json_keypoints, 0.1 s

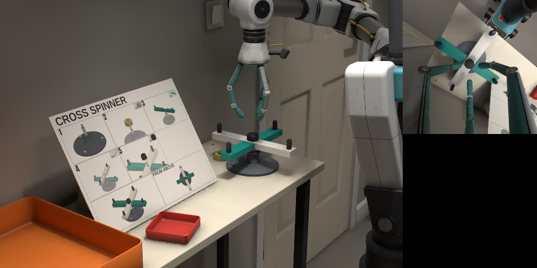R 462 -137 956, 0 0 -100, -5 100 0, 48, tips 0 -31 199, 26 16 200, -27 15 200. Base. Camera -398 1278 1476, 56 -76 -33, -81 -59 -1
{"arm": {"points": [461.9, -136.9, 1076.5, 463.6, -171.5, 956.6, 460.3, -103.1, 956.4], "thumb": [0.0, -30.8, 199.5], "index": [26.3, 15.6, 199.6], "middle": [-26.6, 14.9, 199.6]}, "base": [0.0, 0.0, 0.000]}

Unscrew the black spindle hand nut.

{"arm": {"points": [462.4, -137.4, 1067.3, 462.5, -171.2, 947.4, 462.2, -104.0, 947.3], "thumb": [0.0, -30.0, 199.6], "index": [25.3, 14.6, 199.6], "middle": [-26.0, 15.6, 199.6]}, "base": [0.0, 0.2, 0.000]}
